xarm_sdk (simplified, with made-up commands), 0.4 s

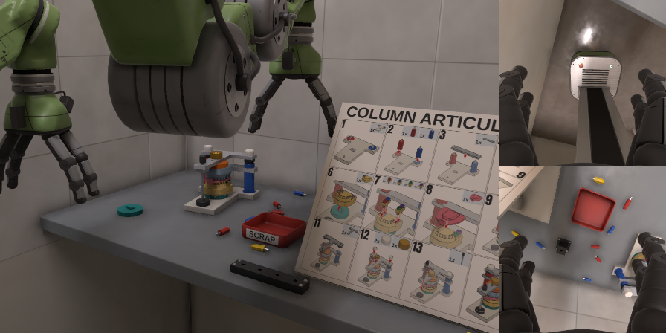R 611 -241 214, 0 0 -100, 0 100 0, 126, tips 18 -74 147, 18 74 147, -18 74 147, -18 -74 147. L 367 118 138, 0 0 -100, 0 -100 0, 126, tips 18 74 147, 18 -74 147, -18 -74 147, -18 74 147. Base. Camera -253 -359 364, 94 22 -25, 23 -97 1
right.set_servo_cartesian([611.1, -240.6, 213.6, 180.0, 0.1, -180.0])
right.set_gripper_position(850)
right.move_thumb(18.4, -73.8, 146.7)
right.move_index(18.4, 73.6, 146.7)
right.move_middle(-18.4, 73.6, 146.7)
right.move_ring(-18.4, -73.6, 146.7)
left.set_servo_cartesian([367.1, 117.6, 137.9, -180.0, -0.1, 0.0])
left.set_gripper_position(850)
left.move_thumb(18.4, 74.0, 146.6)
left.move_index(18.4, -74.1, 146.5)
left.move_middle(-18.4, -74.1, 146.5)
left.move_ring(-18.4, 74.1, 146.5)
base.move(0.0, 0.0, 0.0)

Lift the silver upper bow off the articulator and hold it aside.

right.set_servo_cartesian([615.1, -240.7, 211.3, 180.0, -0.1, -180.0])
left.set_servo_cartesian([370.8, 117.5, 136.5, -180.0, 0.1, 0.0])
base.move(66.5, -8.1, -1.1)
